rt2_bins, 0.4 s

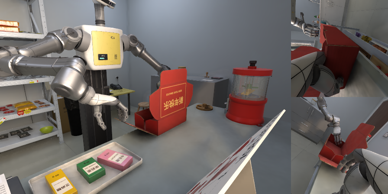R 592 -301 902, 4 22 -98, 19 96 22, 61, tips 12 12 134, 25 89 135, 7 89 135, -11 90 131. L 625 136 832, 71 -1 -70, -1 100 -2, 4, tips 20 -55 127, 27 -75 138, 7 -76 136, -13 -76 133. Base. Camera 1114 -642 1165, -68 69 -25, 71 70 0

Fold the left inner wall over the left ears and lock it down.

0 128 130 115 132 127 128 104 128 128 128 128 128 128 128 128 128 128 128 128 128 128 128 128 128 128 255 128 128 128 128 128 128 128 128 128 128 128 128 128 128 128
